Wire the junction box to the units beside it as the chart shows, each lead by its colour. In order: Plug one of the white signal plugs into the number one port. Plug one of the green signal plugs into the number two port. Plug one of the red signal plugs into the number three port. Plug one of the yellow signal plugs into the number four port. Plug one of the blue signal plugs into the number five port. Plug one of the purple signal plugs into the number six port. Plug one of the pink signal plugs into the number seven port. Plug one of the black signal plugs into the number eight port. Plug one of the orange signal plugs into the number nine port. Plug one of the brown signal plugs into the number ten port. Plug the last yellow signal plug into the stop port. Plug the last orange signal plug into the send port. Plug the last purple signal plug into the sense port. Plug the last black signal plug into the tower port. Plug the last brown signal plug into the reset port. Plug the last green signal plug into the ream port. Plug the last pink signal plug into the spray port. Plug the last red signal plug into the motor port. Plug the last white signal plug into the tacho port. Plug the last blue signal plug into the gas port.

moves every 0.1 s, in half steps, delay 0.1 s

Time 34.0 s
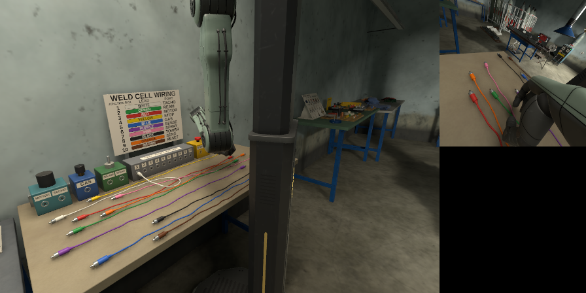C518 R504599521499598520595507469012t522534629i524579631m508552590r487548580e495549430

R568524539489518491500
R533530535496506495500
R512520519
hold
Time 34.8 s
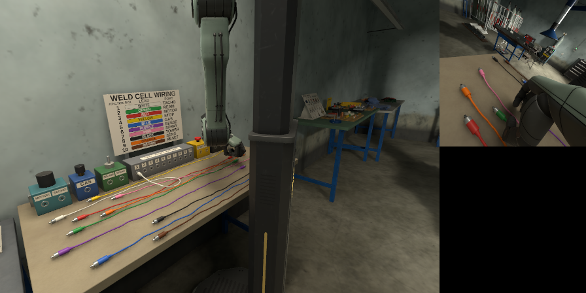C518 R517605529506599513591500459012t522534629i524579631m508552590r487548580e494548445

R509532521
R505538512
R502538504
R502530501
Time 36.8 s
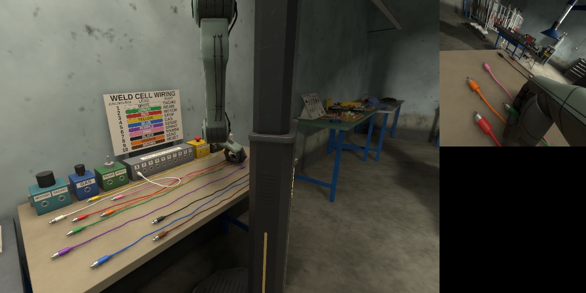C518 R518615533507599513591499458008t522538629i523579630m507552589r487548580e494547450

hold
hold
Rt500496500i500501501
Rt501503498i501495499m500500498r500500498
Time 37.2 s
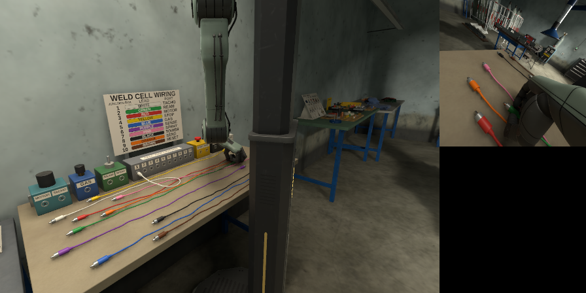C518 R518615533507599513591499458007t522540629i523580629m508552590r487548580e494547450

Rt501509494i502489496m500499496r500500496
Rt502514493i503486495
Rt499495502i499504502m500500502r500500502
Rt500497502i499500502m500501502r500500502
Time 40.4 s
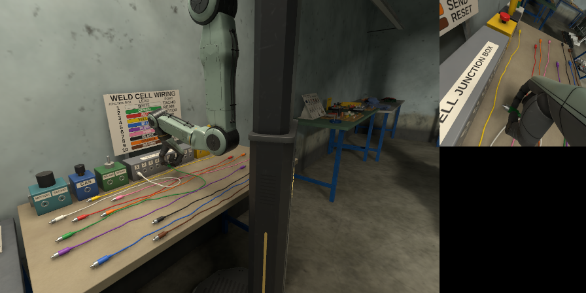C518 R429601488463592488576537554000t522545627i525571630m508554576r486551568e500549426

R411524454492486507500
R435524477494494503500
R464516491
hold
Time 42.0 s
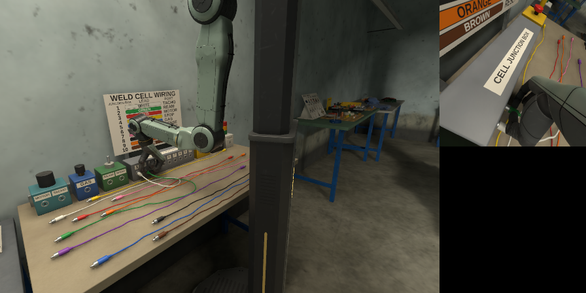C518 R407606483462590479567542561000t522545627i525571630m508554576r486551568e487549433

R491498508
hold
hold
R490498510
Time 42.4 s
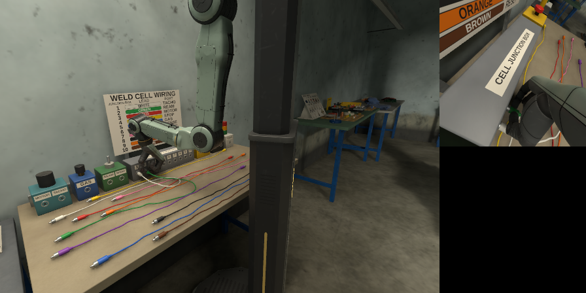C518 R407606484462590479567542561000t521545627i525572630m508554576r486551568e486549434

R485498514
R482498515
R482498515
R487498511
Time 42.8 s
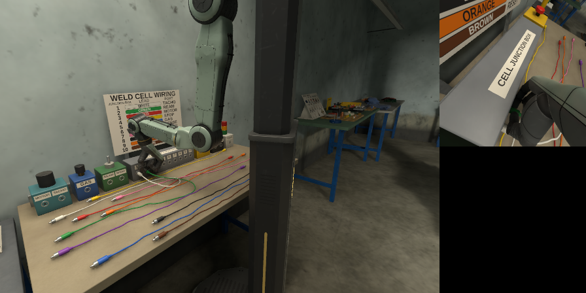C518 R406606485462590479567542561000t520545627i525572630m508554576r486551568e485548434

hold
hold
R493498505
R498498499
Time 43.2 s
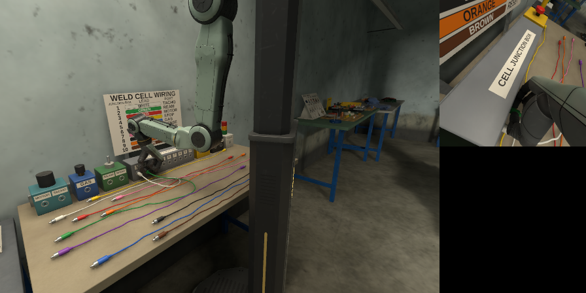C518 R406606485462590480567542560000t519545627i525572630m508554576r486551568e485548435

R502500497
R505500496
hold
R502500497
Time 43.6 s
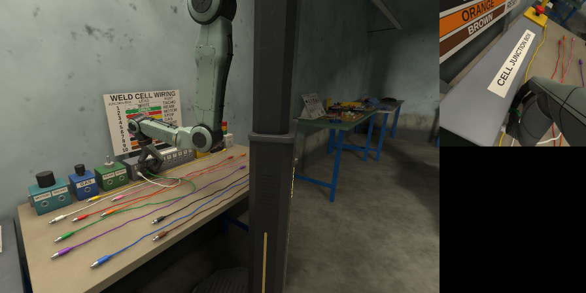C518 R406606485461590480567543561000t521545627i525571630m508554576r486551568e486549434

hold
hold
R501500498t502511495i501489494r500501500
R500500500t500504498i500496498r500501500
R500500500t500499500i501500500r500499500
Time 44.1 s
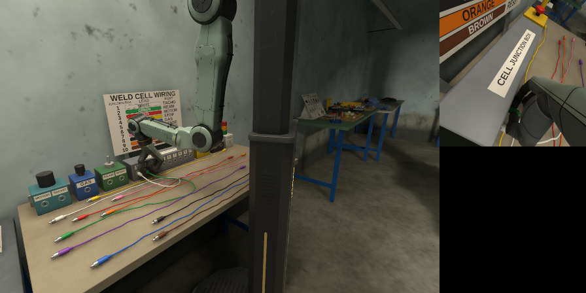C518 R406606485462590479567543561000t521545627i525572630m508554576r486551568e486549434

R500500500i501501500r500499500
Rt501499500i500501500
R501498503t501499500
R514484512505500503500t500497500i499503500
R531470527511500509500t500491501i499507500m500499504r500499503
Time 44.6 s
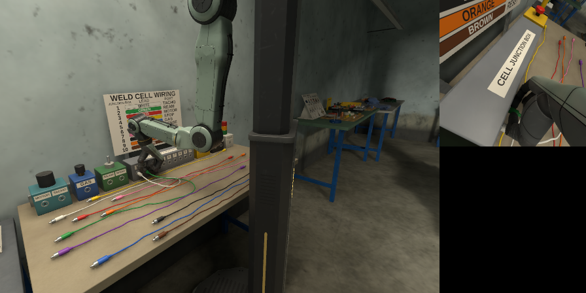C518 R406606485462590479567542561001t521543627i525573630m508554576r486551568e486548434

R558468552513500510500t501491501i499505500m500498508r500499506
R579474571509500508500t501494501i499502500m500498509r500499506
R591484579504504505500i499500500m500500508r500499507
R593492583503510502500m500501505r500499506
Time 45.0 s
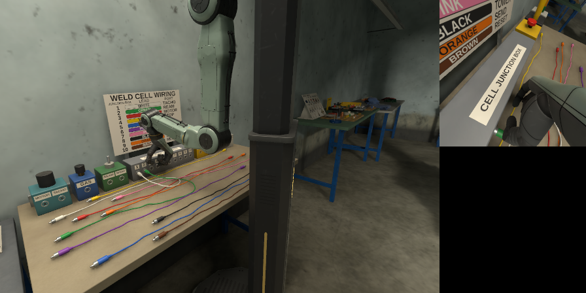C518 R418599496456589486564542564012t522534628i524579630m508551583r487549573e494549430

R592498580508524502500m500501504
R592500573512540502500r500500502
R591502566513548501500
R592502564512552495500
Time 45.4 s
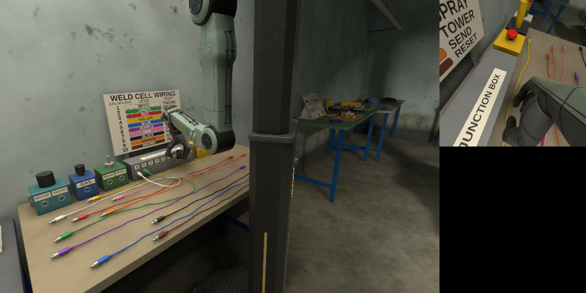C518 R438598514452588498573542554012t522534629i523579630m508552589r487548579e497549428

R591502563510554490500
R591500563508554486500
R593502560503554483500
R593500555497556480500
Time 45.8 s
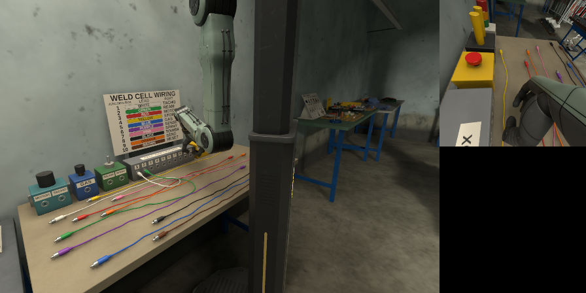C518 R458598529460589521591535524013t522534629i523579630m508552590r487549579e495549431

R593500551492556477500
R592500548489554475500
R593500544483552474500
R594502537479550476500
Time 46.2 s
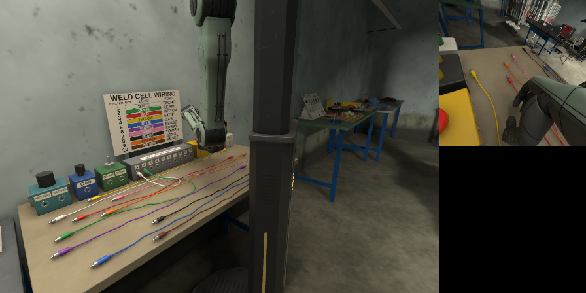C518 R480599541485595528597520484013t522534629i523579630m508552590r487549579e489547446

R600506527479542481500
R601512516480532486500
R578522496486518492500
R546526480
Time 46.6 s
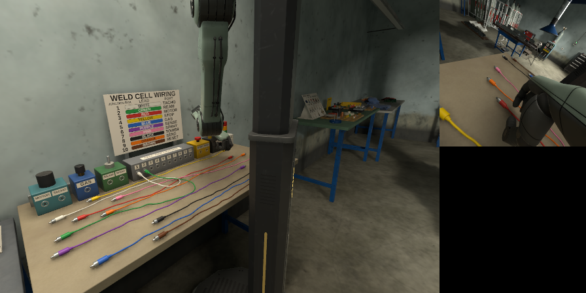C518 R503601547505599515588503453013t522534629i523579630m508552590r487549579e488542465

R517518482499502497500
hold
hold
hold
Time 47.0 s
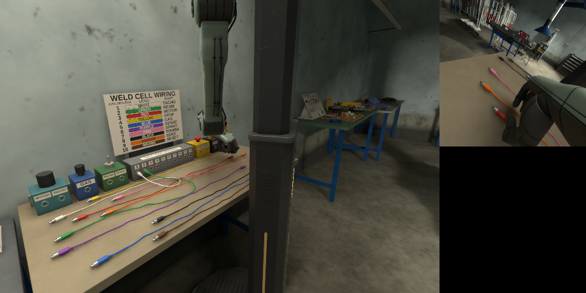C518 R509604544507599512587500450013t522534629i523579630m508552590r487549579e490542464

hold
R501500498
hold
R501500498
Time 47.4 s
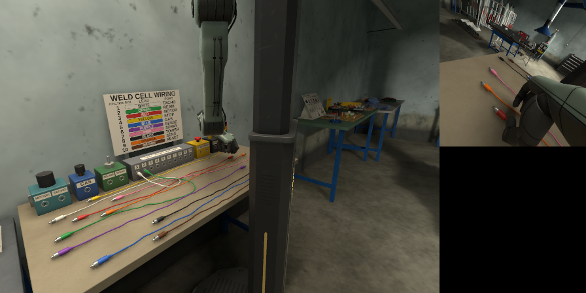C518 R509605544507599512587500450013t522534629i523579630m508552590r487549579e490542464

hold
hold
R508510509500498500500
R514520520500496500500
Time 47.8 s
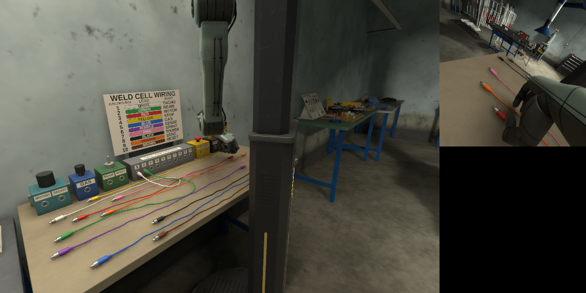C518 R509605544507599512587500450013t522534629i523579630m508552590r487549579e490543464

R511532518502494501500
R506540510
R504540505500498500500
R502532501
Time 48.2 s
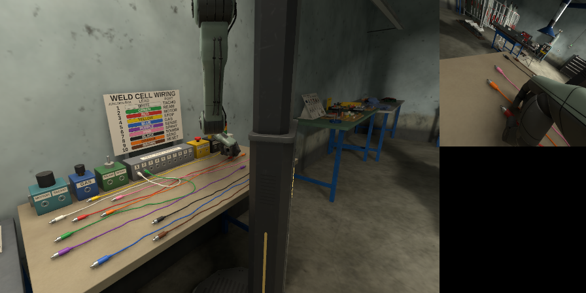C518 R511611548506599512588500453013t522534629i523579630m508552590r487549579e490542467

R500516500
R498506499
hold
hold
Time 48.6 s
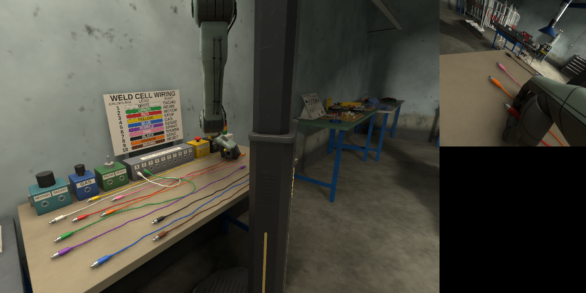C518 R512615548507599512588500453012t522534628i523579630m508552590r487549579e490541468

Rt500503501i500497501
Rt500504501i500496501
hold
Ri501495500
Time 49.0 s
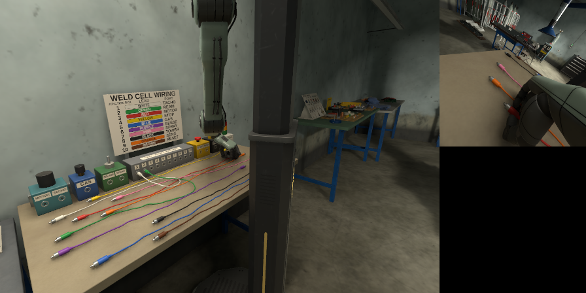C518 R512615548507599512588500453009t522537628i523577630m508552590r487549579e490541468

Rt500501500i501495500
Rt500501500i501495500
Rt500502500i500495500
hold
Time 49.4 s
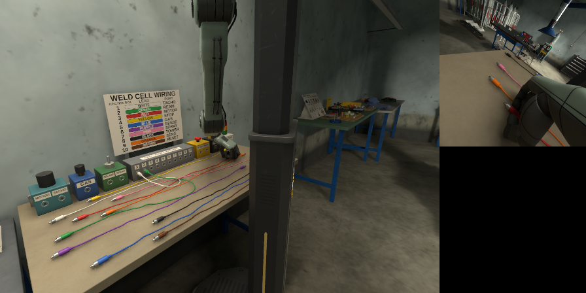C518 R512615548507599512588500453005t523539628i524573630m508552590r487549579e490541468

Rt500498500i500498500
Rt500504498i501494498m500500499r500500499
Rt501511495i502489494m500499496r500500496
R498506499t502516493i503485492
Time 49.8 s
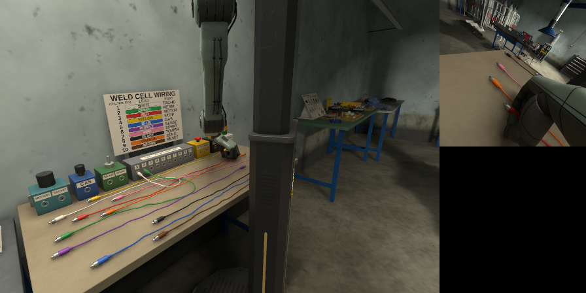C518 R512615548507599512588500453002t522540628i524570630m508552589r487549579e490541468

Ri503486493m500500496r500500496
Rt502514494m500500496r500500497
Ri502486493m500500496r500500497
Rm500500496r500501497
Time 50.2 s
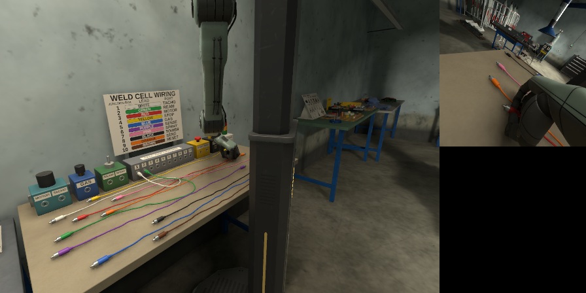C518 R512615548507599512588500453000t522542627i526569629m508552583r487549574e490541468

Rt503514494i501485493m500500496r500501497
hold
Rm500501497r500501497
R496490495504500498500
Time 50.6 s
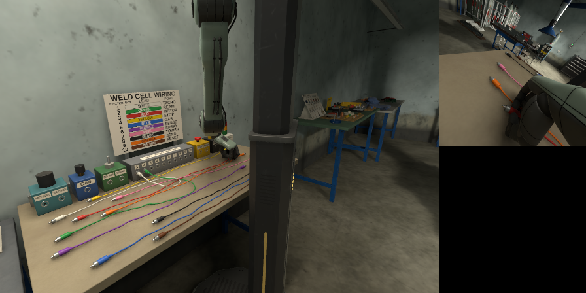C518 R512615548507599513588500453000t521542627i525569630m508552579r487550570e490541468

R490464490510498494500t504515493i503485492m500501498r500501498
R473448478514494496500
R456446461512488500500
R441450450510482503500
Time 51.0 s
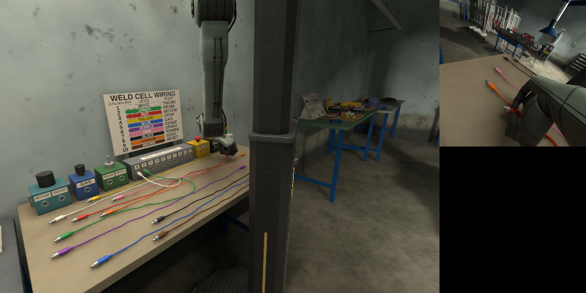C518 R508607545508598520590501456000t521542628i525569630m508553576r487551568e490544461

R422462444506470510500
R408476439500460516500
R401484435496456519500
R400490434496454519500
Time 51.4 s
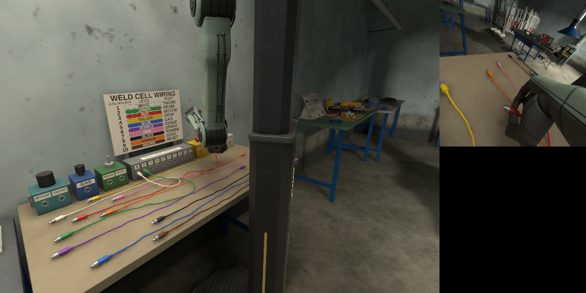C518 R489599532495597523597510480000t521542628i525569630m508553576r487551568e491548443

R399496435494454519500
R397498439491454520500
R397502439491456520500
R398504437489456519500
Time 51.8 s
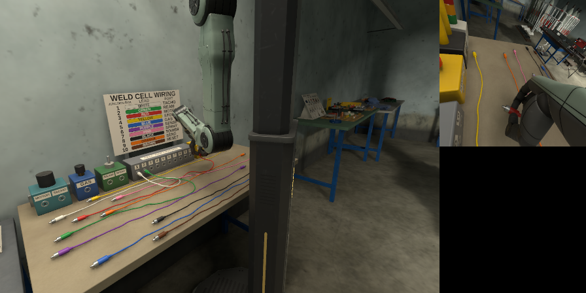C518 R466598518476596514597523512000t521542628i525569630m508553576r487551568e495549430

R399506435487454518500
R399508435486454517500
R398510433484456516500
R401512432484458516500
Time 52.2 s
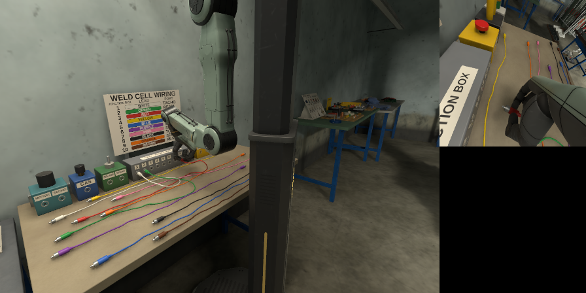C518 R444600503463593495584536540000t521542628i525569630m508553576r487551568e498549427

R401516432486466513500
R406520435489476507500
R425524455
R448526478496496502500
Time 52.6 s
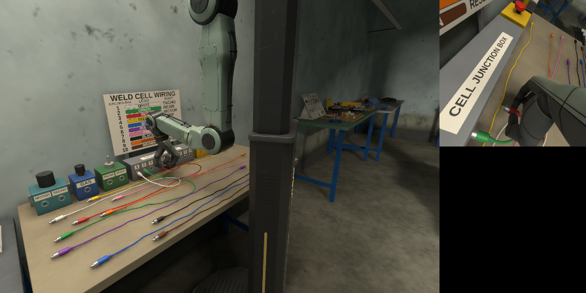C518 R423604487461589479572544554000t521542628i525569630m508553576r487551568e496549429

R473516494
R494504499
hold
hold
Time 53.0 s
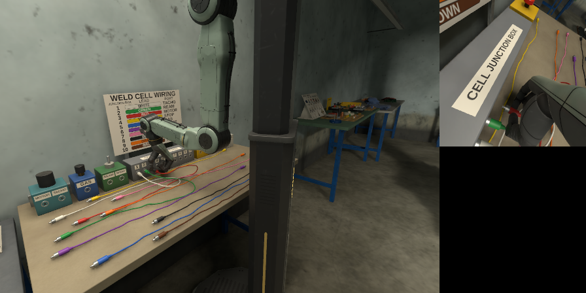C518 R418607486460589477571545554000t521542628i525569630m508553576r487551568e493549431

hold
hold
hold
R491500508499498502500
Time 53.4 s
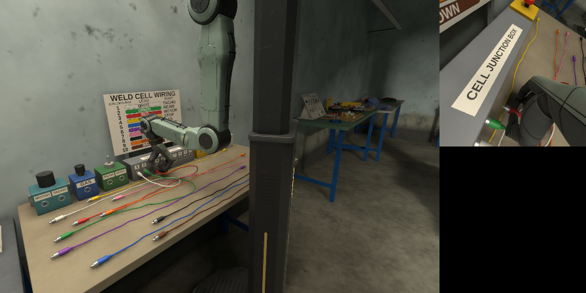C518 R418607486460589477571546554000t521542628i525569630m508553576r487551568e493549431

R481498517
R480498519500498500500
R486500513
R491500508
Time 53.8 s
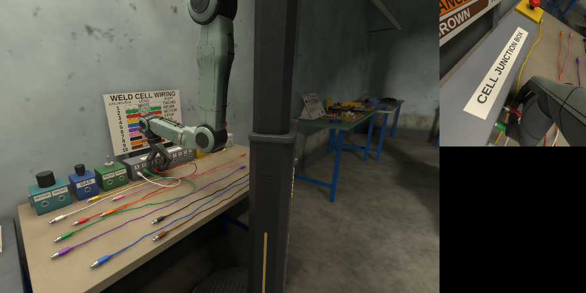C518 R414607489460589476570546555000t521542628i525569630m508553576r487551568e490549433

R493500508
R494500506
R494498506
R492498507
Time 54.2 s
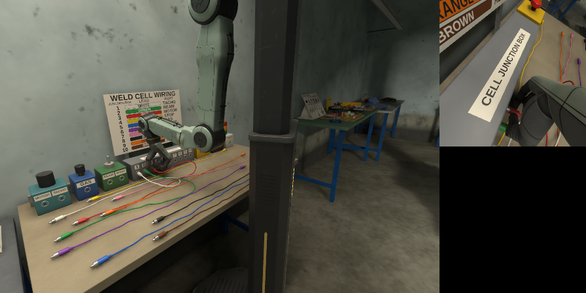C518 R413607490460589476570546555000t520542627i525569630m508553576r487551568e488549434

R491500508
hold
hold
hold
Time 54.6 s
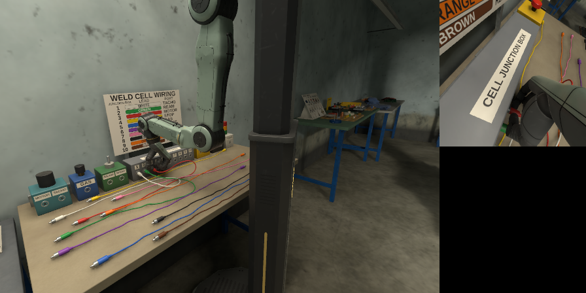C518 R413607491460589476570546555000t520542627i525569630m508553576r487551568e487549435

R488498509
R486498513
R482498515
R482498515
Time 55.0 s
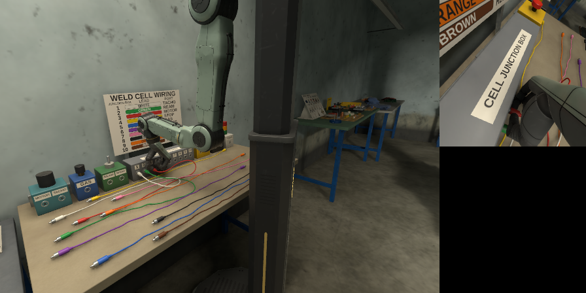C518 R413607491460589476570546555000t519542627i525569630m508553576r487551568e487548435

R486498513
hold
hold
hold
